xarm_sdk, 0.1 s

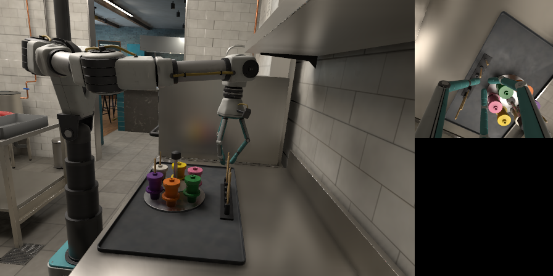R 661 -259 182, -1 0 -100, -100 -2 1, 22, tips 0 -17 200, 15 9 200, -15 9 200. Base. Camera 640 -1026 462, -6 96 -26, 100 8 6
arm.set_servo_cartesian([661.0, -259.0, 182.2, 179.4, 0.3, -88.8])
arm.set_gripper_position(108)
arm.move_thumb(0.0, -17.1, 199.5)
arm.move_index(15.5, 8.9, 200.0)
arm.move_middle(-14.9, 9.1, 199.8)
base.move(0.0, 0.0, 0.0)

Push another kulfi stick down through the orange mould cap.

arm.set_servo_cartesian([674.7, -264.0, 178.5, 180.1, 0.0, -88.9])
arm.set_gripper_position(106)
arm.move_thumb(0.0, -17.0, 199.5)
arm.move_index(15.7, 8.5, 200.0)
arm.move_middle(-15.5, 9.0, 199.8)
